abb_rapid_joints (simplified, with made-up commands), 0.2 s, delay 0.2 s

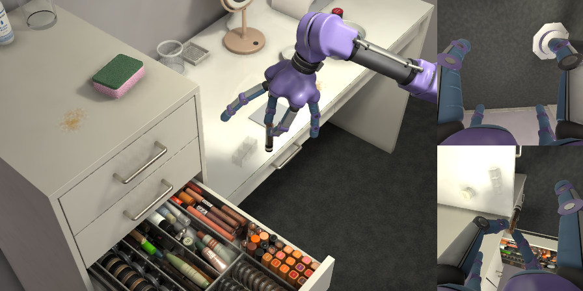R joints 29 38 88 81 -118 -58, 672 -501 154, 37 6 -93, -13 99 1, 15, tips 0 -17 179, 119 0 176, 0 18 178, -115 0 177. L joints -5 133 120 -75 77 -87, 444 405 314, 0 0 -100, 0 -100 0, 195, tips 0 110 179, 110 0 179, 0 -110 179, -110 0 179. Camera 742 462 1099, 4 -69 -73, -100 -2 -4
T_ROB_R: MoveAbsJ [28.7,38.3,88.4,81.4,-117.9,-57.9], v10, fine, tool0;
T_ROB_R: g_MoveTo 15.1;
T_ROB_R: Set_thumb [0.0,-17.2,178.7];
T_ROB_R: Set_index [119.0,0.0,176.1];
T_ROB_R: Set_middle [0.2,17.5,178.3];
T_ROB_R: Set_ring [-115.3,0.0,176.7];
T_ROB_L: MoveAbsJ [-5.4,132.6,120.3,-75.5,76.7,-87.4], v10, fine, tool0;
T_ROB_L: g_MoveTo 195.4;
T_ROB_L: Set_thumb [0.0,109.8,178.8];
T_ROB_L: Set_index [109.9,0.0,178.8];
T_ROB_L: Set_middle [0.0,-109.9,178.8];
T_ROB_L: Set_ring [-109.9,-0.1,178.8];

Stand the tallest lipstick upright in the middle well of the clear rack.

T_ROB_R: MoveAbsJ [36.2,36.4,71.0,69.9,-107.7,-67.1], v400, fine, tool0;
T_ROB_R: g_MoveTo 0.1;
T_ROB_R: Set_thumb [0.0,-8.8,174.4];
T_ROB_R: Set_index [118.7,0.0,176.3];
T_ROB_R: Set_middle [-0.2,7.1,172.6];
T_ROB_R: Set_ring [-115.3,0.0,176.6];
T_ROB_L: MoveAbsJ [-5.5,132.7,120.3,-75.4,76.7,-87.5], v10, fine, tool0;
